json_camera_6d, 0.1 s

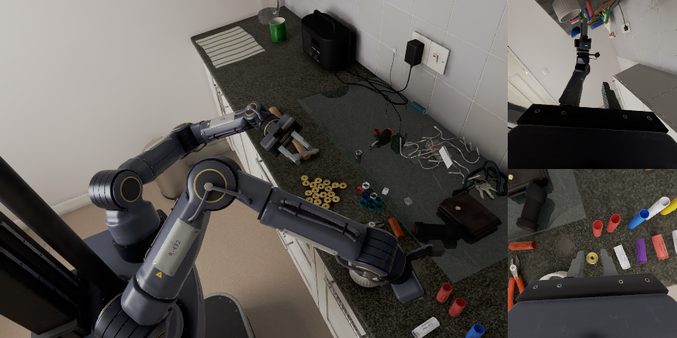R 356 255 758, 63 48 62, 16 70 -70, 31. L 123 -41 895, 49 54 -68, 65 -75 -12, 36. Camera 844, -17 -68 -72
{"right": {"position": [0.356, 0.255, 0.758], "rotation": [0.764, -0.535, -0.362, 0.156, 0.696, -0.701], "gripper": 0.031}, "left": {"position": [0.123, -0.041, 0.895], "rotation": [0.578, 0.387, 0.719, 0.651, -0.750, -0.120], "gripper": 0.036}}

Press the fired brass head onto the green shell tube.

{"right": {"position": [0.356, 0.254, 0.758], "rotation": [0.763, -0.535, -0.362, 0.156, 0.696, -0.701], "gripper": 0.036}, "left": {"position": [0.123, -0.041, 0.895], "rotation": [0.578, 0.386, 0.719, 0.651, -0.750, -0.120], "gripper": 0.036}}
